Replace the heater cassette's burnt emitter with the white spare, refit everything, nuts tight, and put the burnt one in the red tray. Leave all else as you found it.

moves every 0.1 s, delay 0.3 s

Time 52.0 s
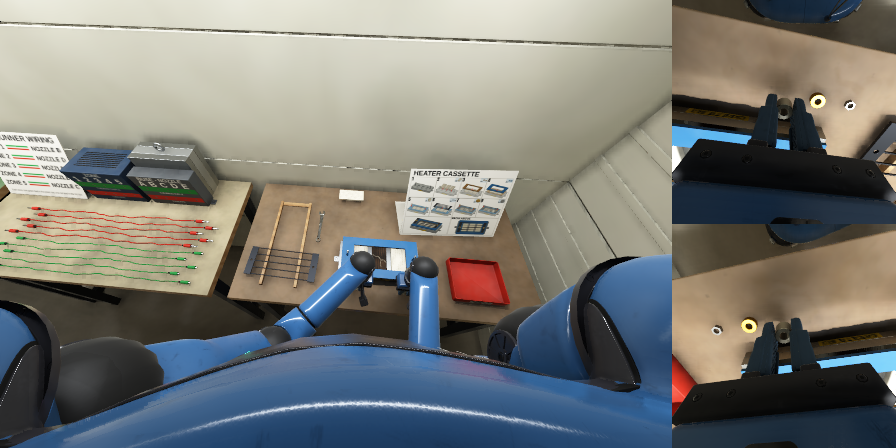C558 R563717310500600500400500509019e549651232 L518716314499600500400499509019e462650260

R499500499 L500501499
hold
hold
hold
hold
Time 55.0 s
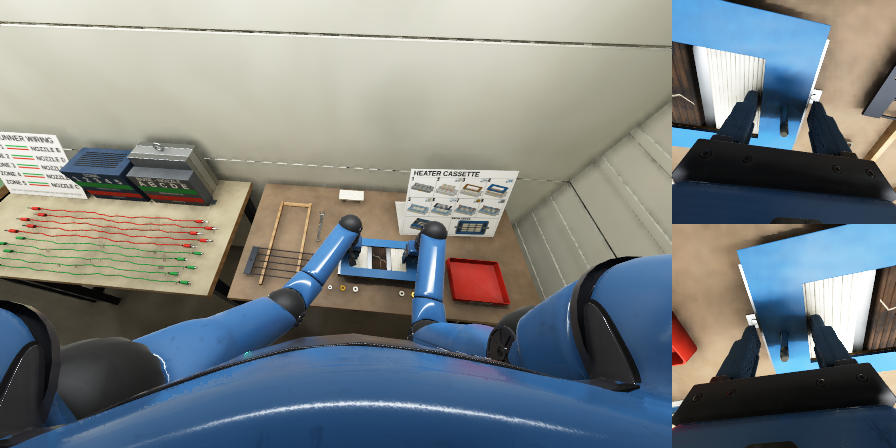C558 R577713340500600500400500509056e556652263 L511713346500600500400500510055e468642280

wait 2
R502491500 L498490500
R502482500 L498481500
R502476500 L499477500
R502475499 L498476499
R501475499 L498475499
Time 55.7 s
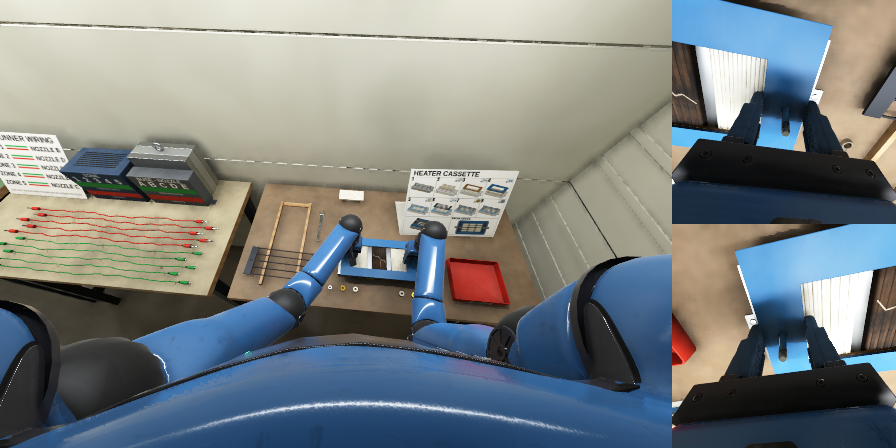C558 R576711340499600500400499509049e555652263 L511711346500600500400500509049e468642279

R499476500 L496477500
R488482500 L485483500
R475489499 L472489500
R462494498500501499500 L459495499
R453497498 L450497498500500500500
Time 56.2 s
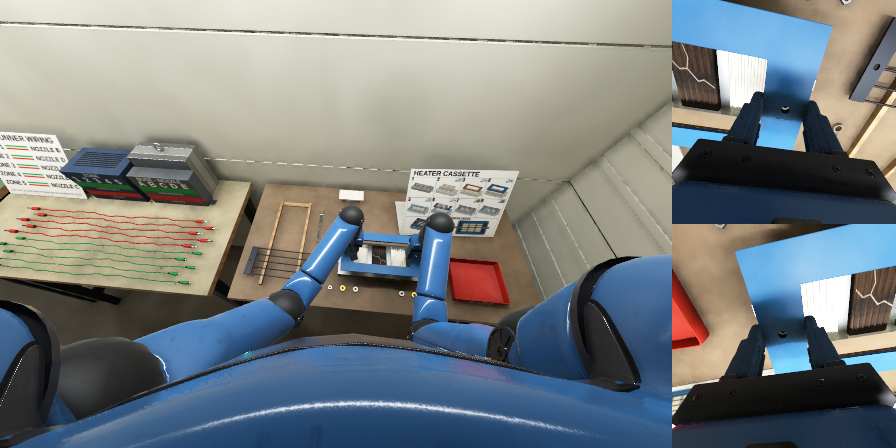C558 R576699340499600500400499509049e556652263 L511699346500600500400500510049e468642279

R449499497 L446498498
R449499497 L446498498
R450499498 L447499499500500501500
R451499498 L448499499
R451499497500500500500 L448499499499500501500
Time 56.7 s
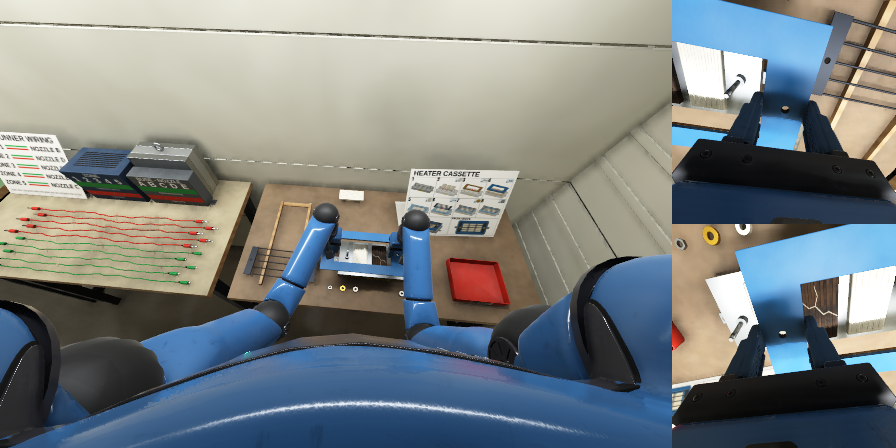C558 R555697339500600500401500510049e552652261 L490696346501600500401501510049e458647273

R450499497 L447498499
R449499497501500501500 L446498498500500501500
R449498497 L446498499
R450498497500500500500 L447499498499500501500
R450499498500500500500 L447499498
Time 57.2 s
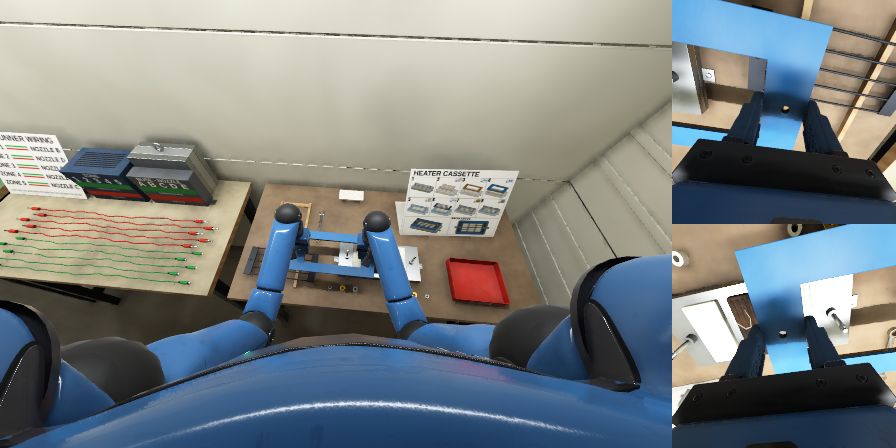C558 R523697338500600499401501511049e547652264 L459697345501600500401501511049e447650266

R450499498 L447499499
R451500498501501501500 L447499499500501502500
R452505497 L448504499
R455512497 L452513499
R466526498 L462526499
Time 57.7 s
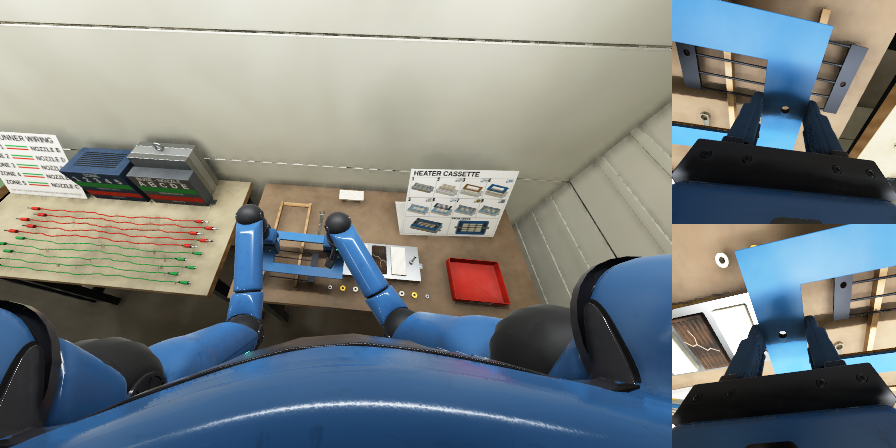C558 R496697337501600499401501512049e537649272 L431697345502600500401501512049e441650266

R478537499 L474537499
R490538499 L487538500
R499531499 L495531500
R502520499 L499520500
R502511499501500500513 L499511500500500501513
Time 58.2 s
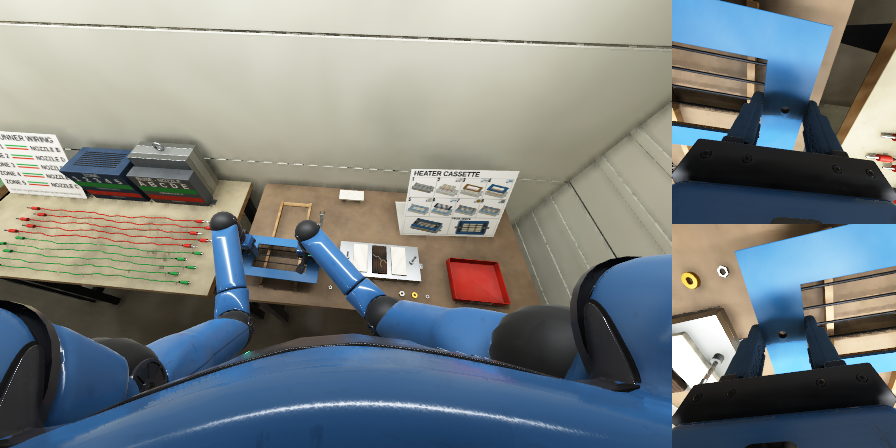C558 R477708336500600499401501512049e530646277 L412708344501600500401501513049e437649268

hold
L498500500
hold
R501500500
hold
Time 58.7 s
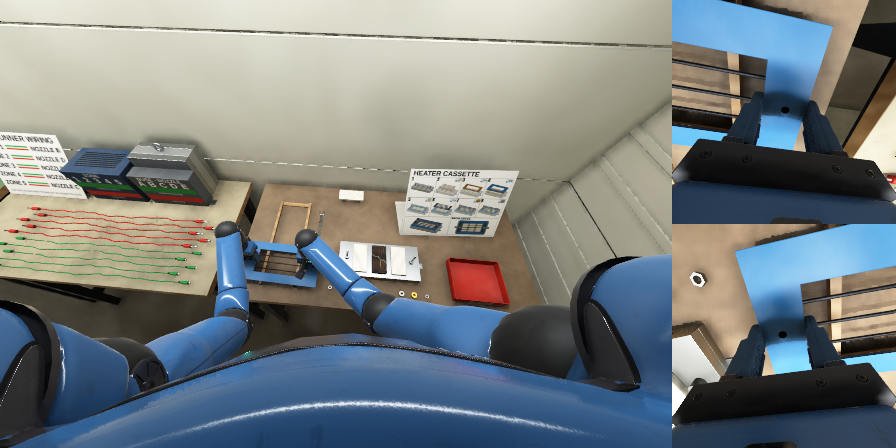C558 R476719336500600500401500513049e528645278 L411719345501600501401501513049e435649269

hold
hold
hold
hold
hold
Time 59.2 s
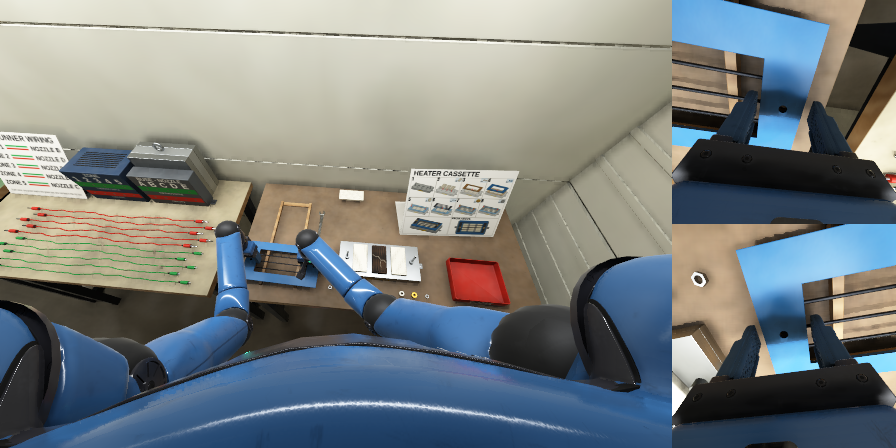C558 R476719336500600500401500513062e528645277 L411719345500600500401500513062e436648269

R500487500 L500486500
R501473500 L500471500501500500500
R503461500 L501457501504499500500
R509456500501500500506 L501449501507499499500
R524463500502500500500 L501446501509498499500
R540475500503500499500 L500447502510498499500
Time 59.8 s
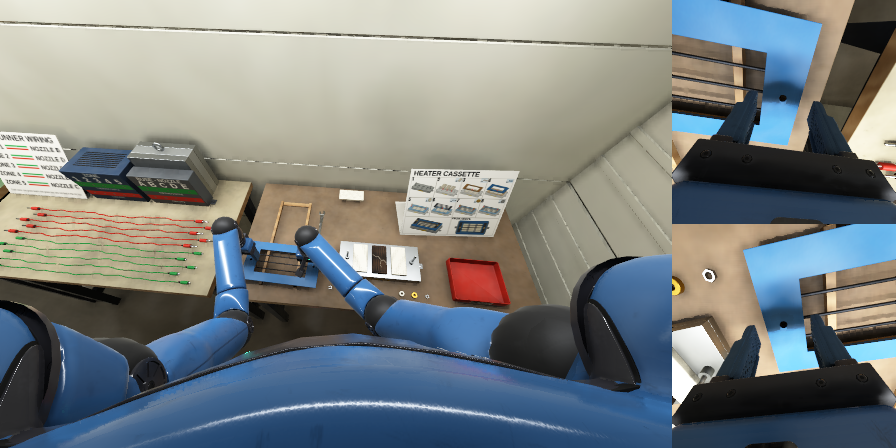C558 R477711336500600500401500513062e529646276 L411710345500600502401500513062e436649268

R549487501504499499500 L500456502508499499500
R552496502504499499500 L501469501506499499500
R554499502504500499500 L501484501
R553498502504500499500
R553498502504499499500
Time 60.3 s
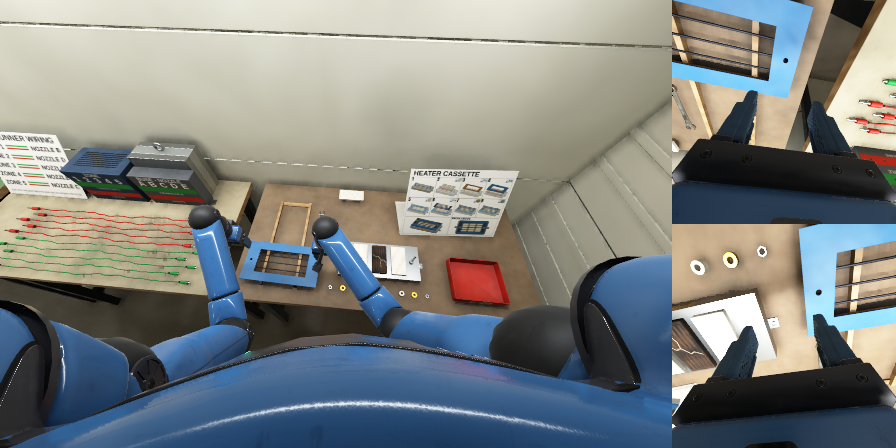C558 R494696337500600506401499512068e538650270 L411684346502598518400500510062e437650264

R553499501505499498500
R553499501505499498500
R552500502505499499500 L500499499
R548509501504500499500
R540521501503500499500
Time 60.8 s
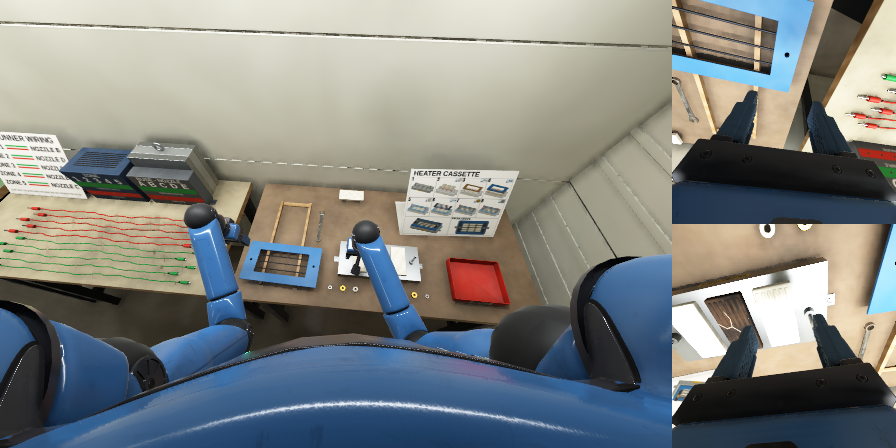C558 R526695338501599515400500510068e551653255 L411681346502598520400500509062e437650264

R524530501502500499500
R509533501
R502528500
R500520499
R500515499
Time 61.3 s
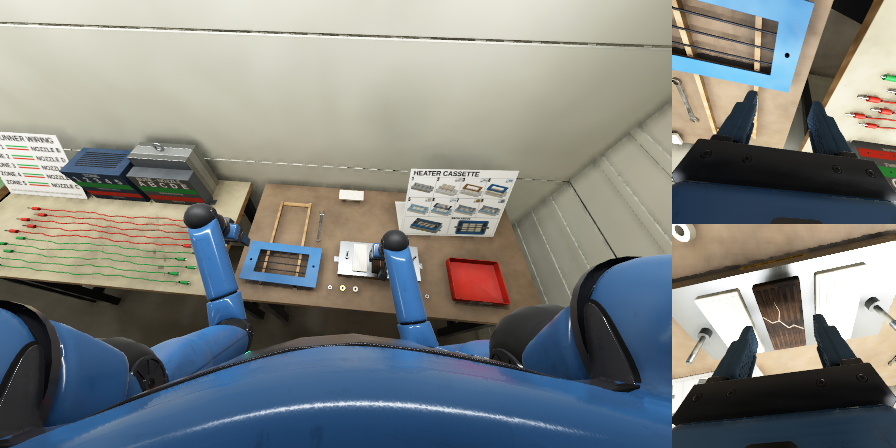C558 R543705338501598519400499509068e552653248 L411681346502598520400500509062e436650264

R500513500
R500508500
hold
hold
R500500500500500500477
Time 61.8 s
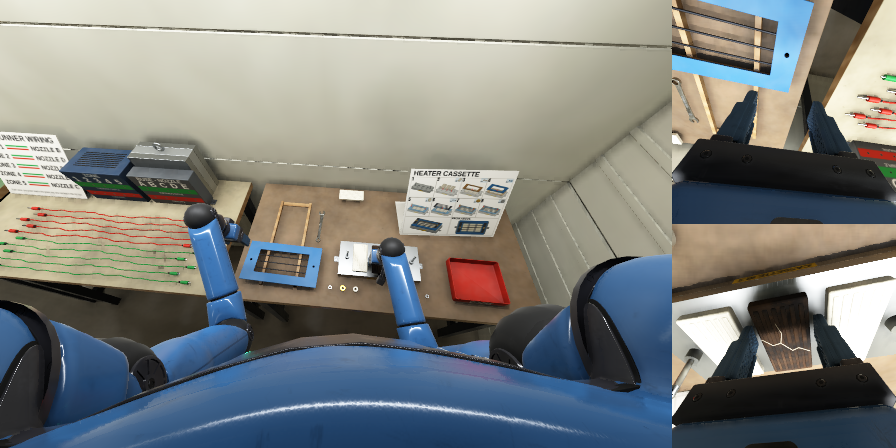C558 R543715338502598519400500510068e552653248 L411681346502598520400500509062e437650264

hold
hold
hold
hold
hold
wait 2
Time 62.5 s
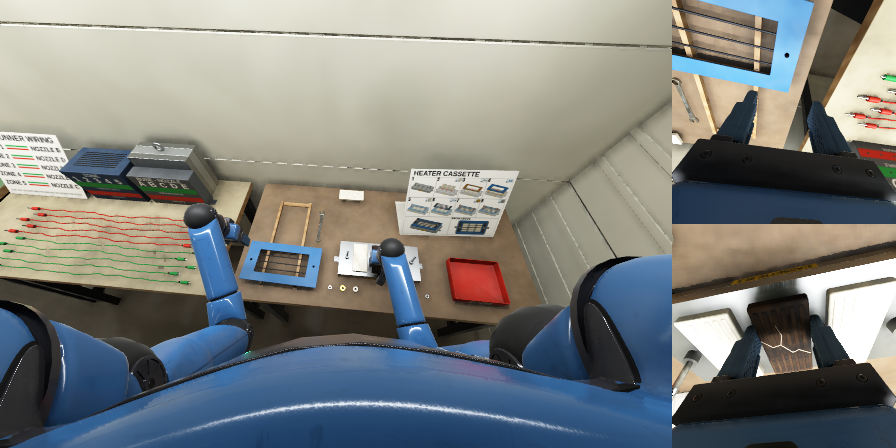C558 R543715338502598519400500510060e552653248 L411681346502598520400500509062e437650264

R500485500
R501470500
R505458499
R513453497500501500500
R529463493500503500500
R545479490500504499500
R553492489500505499500
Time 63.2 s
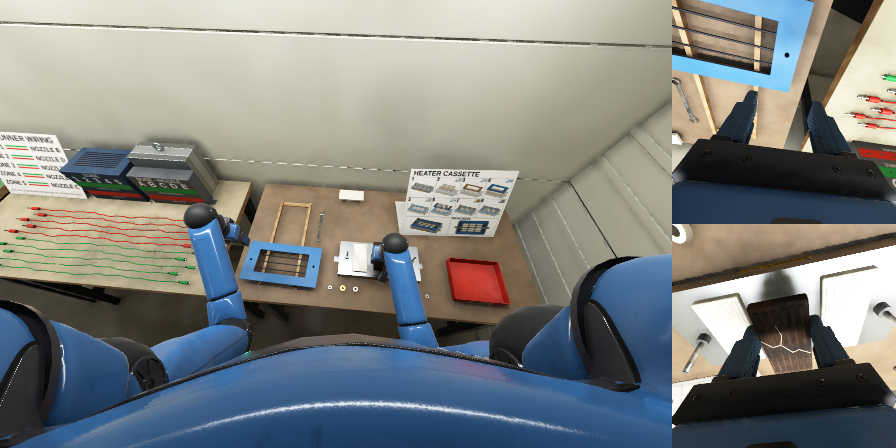C558 R544704338502598519400500509060e552653247 L411681346502598520400500509062e436650264

R555498489500505500500
R555500488500505500500
R555499488500506499500
R555499488500506499500
R555500488500505499500
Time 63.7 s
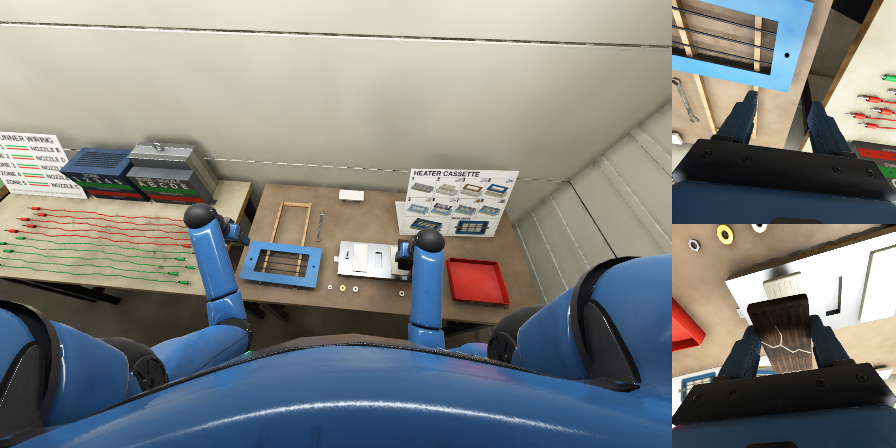C558 R567694333502598519401499516060e551653245 L411681346502598520400500509062e436650264

R556499488500505499500
R556499487500505499500
R556499488500505499500
R555500488500505499500
R555500488500505499500
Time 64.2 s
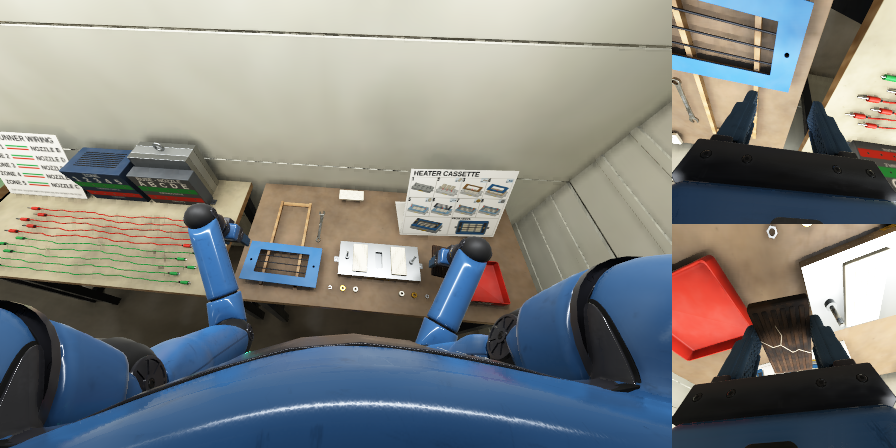C558 R597693326504598519403499526060e552653250 L411681346502598520400500509062e437650264

R554502488500505499500
R549513489500505499500
R540525491500504499500
R524529495
R509526498
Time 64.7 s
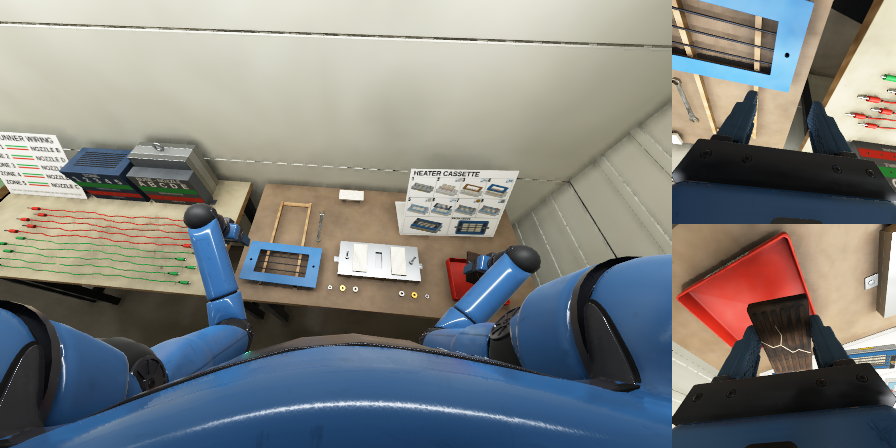C558 R630695319506598518406499535060e565651260 L411681346502598520400500509062e436650264

R501515499501501499500
L499500500
hold
hold
R499509500
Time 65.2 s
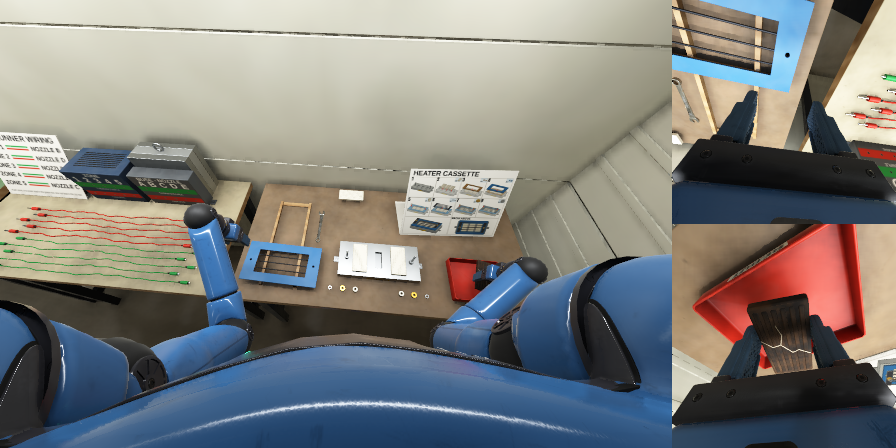C558 R638707317507598518408500538060e568651261 L411681346502598520400500509062e436650264

R498519501
R498523500500501500500
R499521500
R499515500
R500508500500500500514
